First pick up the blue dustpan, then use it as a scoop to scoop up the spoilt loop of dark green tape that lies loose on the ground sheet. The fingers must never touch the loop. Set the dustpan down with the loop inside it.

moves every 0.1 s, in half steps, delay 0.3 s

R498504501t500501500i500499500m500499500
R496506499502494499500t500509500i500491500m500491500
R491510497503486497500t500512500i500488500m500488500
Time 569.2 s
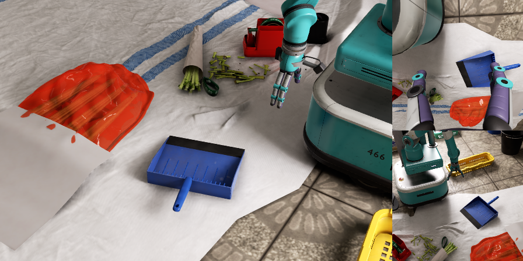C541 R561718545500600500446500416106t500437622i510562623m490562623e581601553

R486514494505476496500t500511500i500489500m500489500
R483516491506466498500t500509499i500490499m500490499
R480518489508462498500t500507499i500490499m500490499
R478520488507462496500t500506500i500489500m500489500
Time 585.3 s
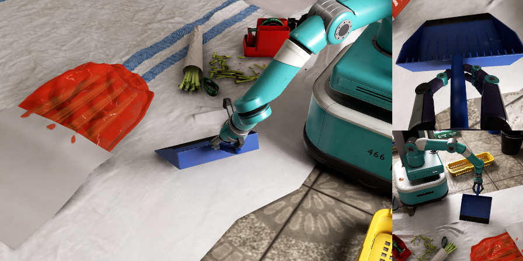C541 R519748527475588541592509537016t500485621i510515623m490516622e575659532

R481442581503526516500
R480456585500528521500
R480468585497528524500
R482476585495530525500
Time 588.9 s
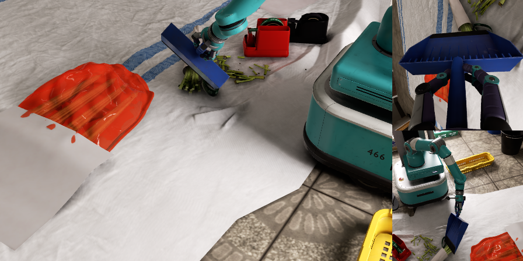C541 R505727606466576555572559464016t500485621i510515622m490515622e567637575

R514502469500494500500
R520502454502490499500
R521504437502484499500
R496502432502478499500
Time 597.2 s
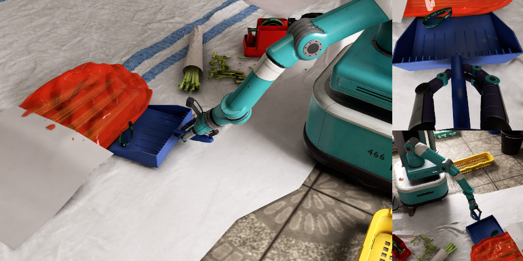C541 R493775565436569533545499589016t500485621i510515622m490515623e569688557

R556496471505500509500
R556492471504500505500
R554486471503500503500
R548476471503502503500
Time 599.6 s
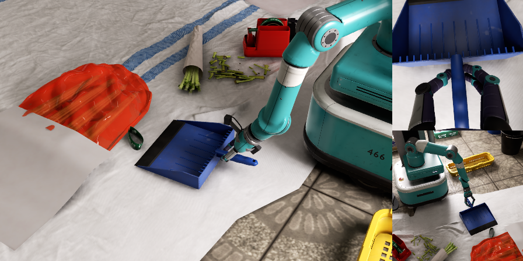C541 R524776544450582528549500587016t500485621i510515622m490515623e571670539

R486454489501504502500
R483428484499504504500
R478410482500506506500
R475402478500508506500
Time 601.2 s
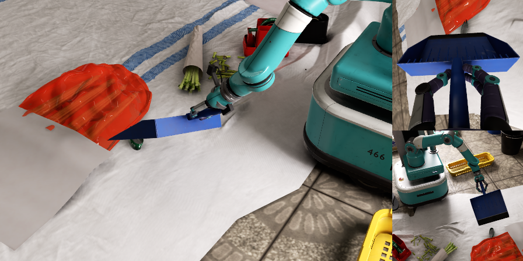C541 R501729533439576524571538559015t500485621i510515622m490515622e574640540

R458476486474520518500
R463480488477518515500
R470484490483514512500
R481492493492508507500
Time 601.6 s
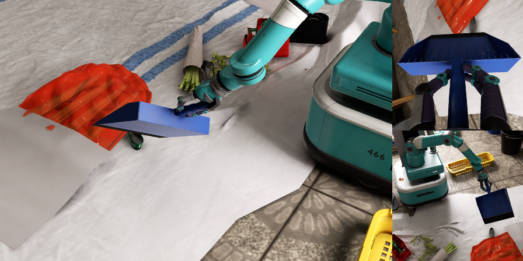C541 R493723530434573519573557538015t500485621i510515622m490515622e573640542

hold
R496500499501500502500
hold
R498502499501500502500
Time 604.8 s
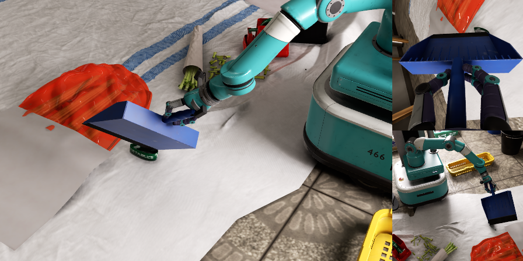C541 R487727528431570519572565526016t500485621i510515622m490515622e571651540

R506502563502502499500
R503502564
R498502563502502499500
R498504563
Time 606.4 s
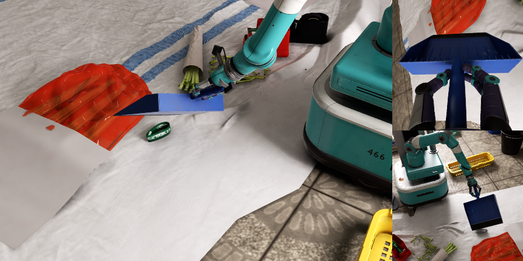C541 R505728552437575522570541558016t500485621i510515622m490514622e572632552

R542528494524474484500
R542530494525474486500
R538528495523476487500
R532522495519478488500
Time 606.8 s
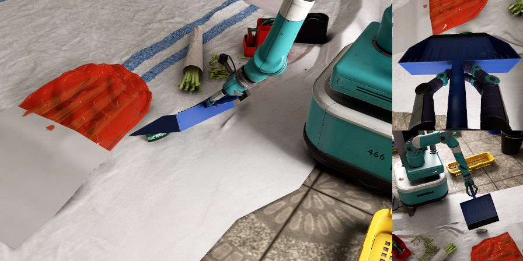C541 R514734551442577524560522577016t500485621i510515622m490514622e573632549

R522516496512486492500
R508508498508494498500
R502504499
hold
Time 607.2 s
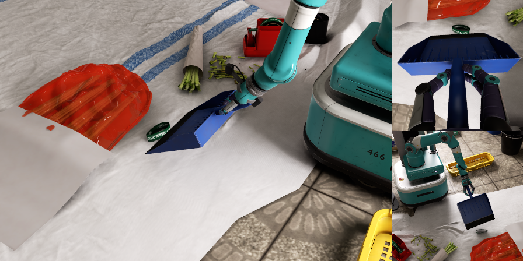C541 R522738550445579526548504588016t500485621i510515622m490514622e574634545

hold
R496514501
R496530501500498500500
R494544502502496499500
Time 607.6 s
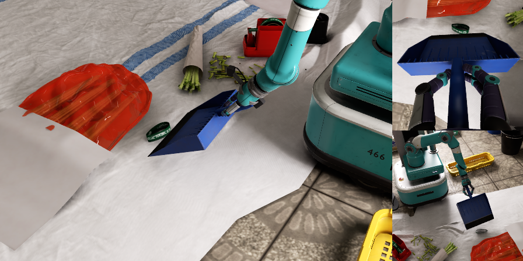C541 R523739550445579527547502588016t500485621i510515622m490514622e574634545

R497554503504496501500
R508566498506498505500
R522576489505500509500
R526584488505500509500
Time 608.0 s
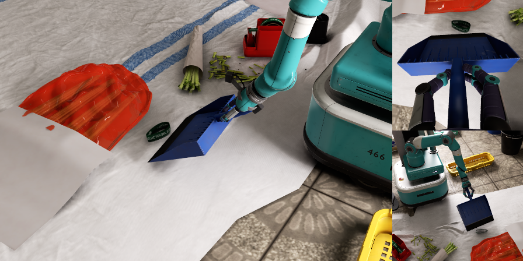C541 R522745550445579527545501589016t500485621i510515622m490514622e572639544

R520586492505500509500
R513588494504498507500
R505582496504498507500
R483556507
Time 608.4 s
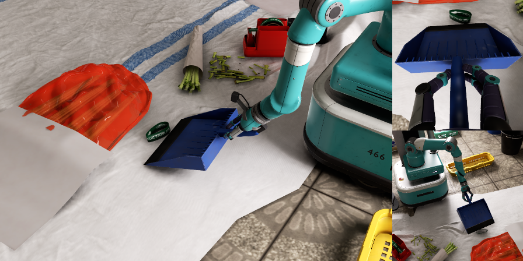C541 R526761549441575530545500589016t500485621i510515622m490515622e571653540

R460524520501500502500
R447506526
R445504527
R445504525
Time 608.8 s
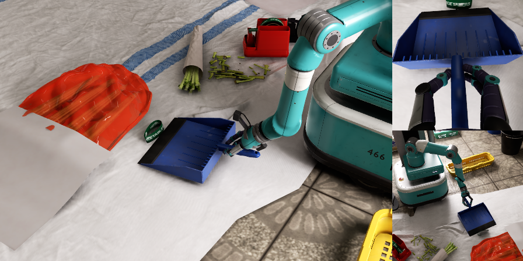C541 R524774549437571531544500590016t500485621i510514622m490515623e572670538

R445504525500500500500
R445504525
R443504526
R445506525
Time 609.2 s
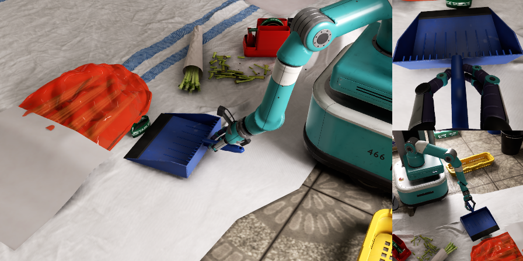C541 R513774555437571532545500590016t500485621i510514622m490515623e569673545

R445506525
R443506526501500502500
R442506524i500478490m500477489
R448508520
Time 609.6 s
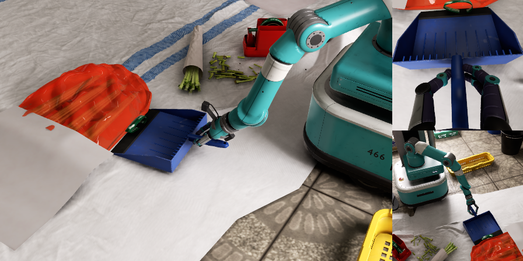C541 R502774560437571532545500589016t500485621i510514622m490515623e568678551

R458508515
R473506506500498500500
hold
hold
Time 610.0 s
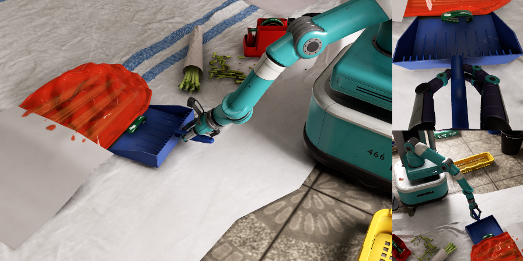C541 R492775565436570532545500589016t500485621i510515622m490515623e569686557

R493506498498500499500
hold
hold
R510508493503500503500
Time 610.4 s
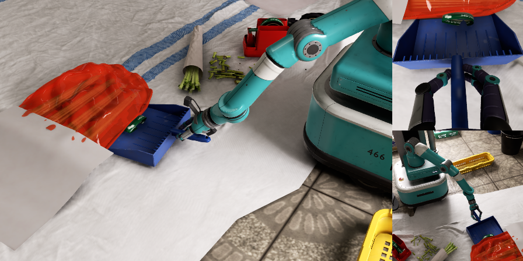C541 R490775566436570531544500590016t500485621i510515622m490515623e570689558

R529508485506500506500
R545506476507502510500
R553502469507502515500
R559498467506500513500
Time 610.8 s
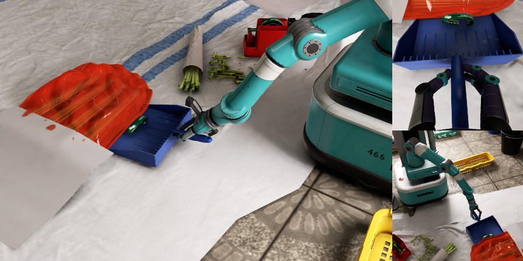C541 R493775565435569532544500590016t500485621i510515622m490515623e569688558

R560494469505500509500
R558490470502500506500
R558486470501500504500
R550476470503500503500
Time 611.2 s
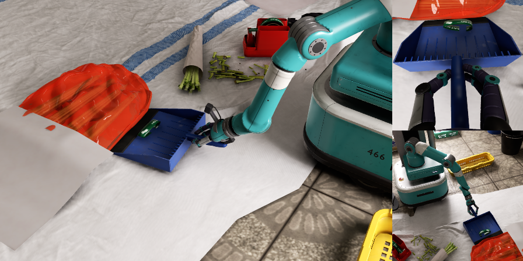C541 R504774559429561535544500590016t500485621i510515622m490515622e570683550

R541464471504502507500
R527456473505504511500
R519458471506506513500
R520490471504506507500
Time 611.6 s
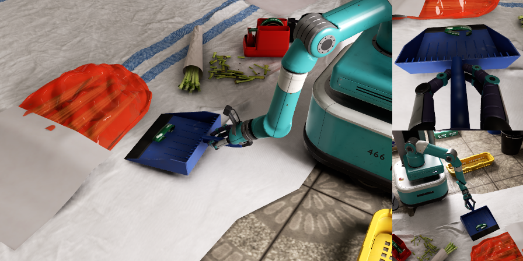C541 R515769553427558536544500590016t500485621i510515622m490515622e571676542

R527526471500506500500
R521540481494504487500
R511534488489502478500
R505528494486500475500
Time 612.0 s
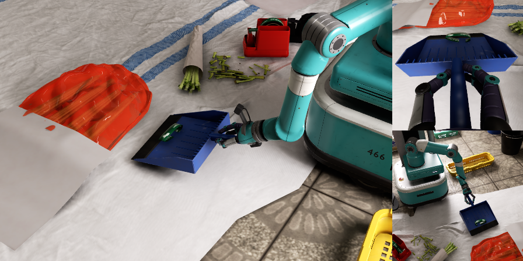C541 R520764547425553540547500588016t500485621i510515622m490515622e574671534

R503528497484500474500
R504528499483500472500
R504528499486500473500
R504524499489500476500
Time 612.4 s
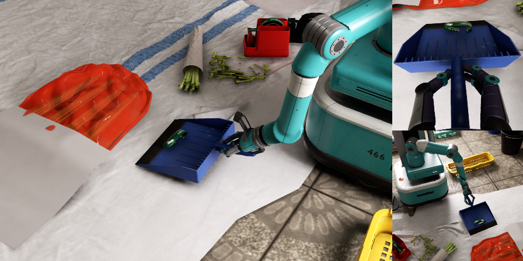C541 R523771545434566537548500588016t500485621i510515622m490515623e575672534

R501518498490500480500
R499512498492500488500
hold
hold
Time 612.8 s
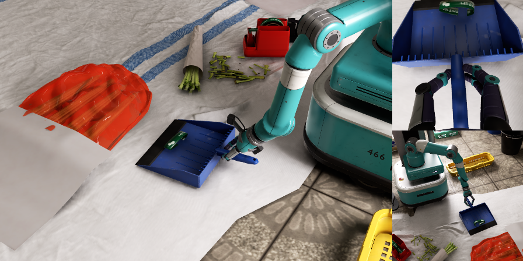C541 R524776545447579530548499587016t500485621i510515622m490515623e572670538

hold
Rt500516493i500489496m500487495
R499502498t500499500i500499500m500499500
R499500498t500498500i500501500m500501500
R498498499t500497500i500502500m500503500
R498498501t500498500i500504500m500504500
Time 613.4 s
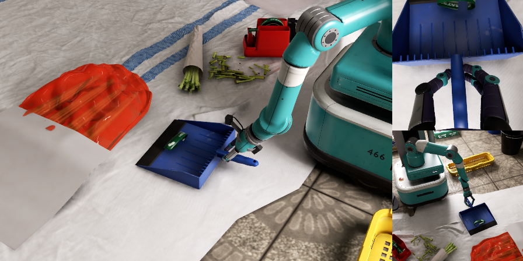C541 R525776545450582528548500588016t500484621i510515622m490515623e571670539

R500496500t500493500i500509500m500509500
R509480495t500484500i500517501m500516500
R517458488t500480500i500520501m500520500
R526434484
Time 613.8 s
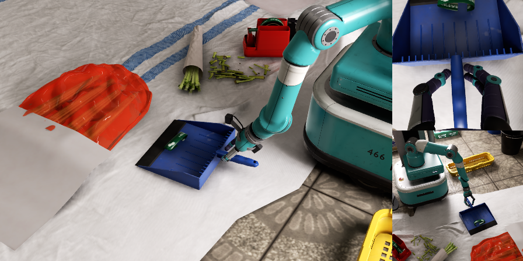C541 R525775545450582528548500587023t500481622i510518622m490519623e571669539

R533420479t500491500i500510500
R535412479
R535412479
R531426484
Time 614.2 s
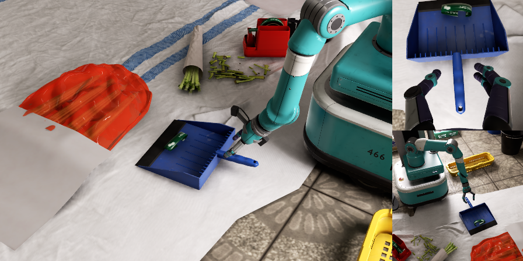C541 R529765542450582528548500588060t500462622i510536623m490537623e572659537

R523442487
R514470492
hold
R500502500
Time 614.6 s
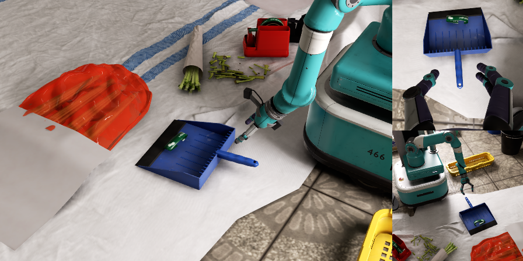C541 R536748538450582528548500588065t500460622i510539623m490539623e577641534

hold
hold
hold
hold
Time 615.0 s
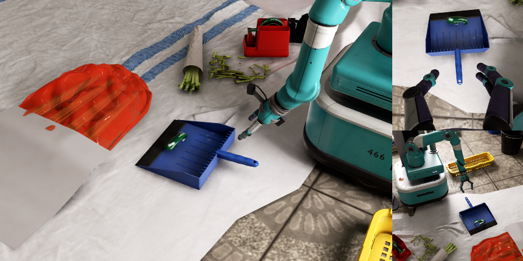C541 R537744537450582528548500587065t500460622i510539623m490539623e579636533

hold
hold
hold
hold
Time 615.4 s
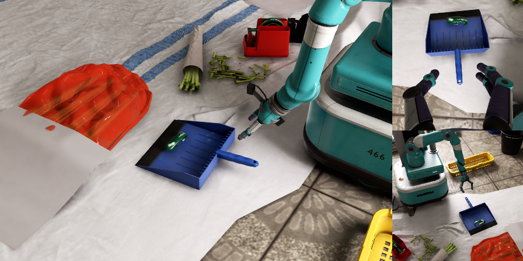C541 R537745537450582528548500587065t500460622i510539623m490539623e579636533

hold
hold
hold
hold
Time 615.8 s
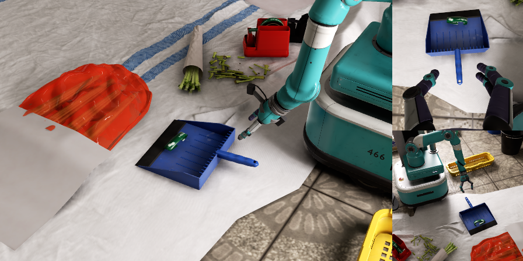C541 R537745537450582528548500587065t500460622i510539623m490539623e579636533

done
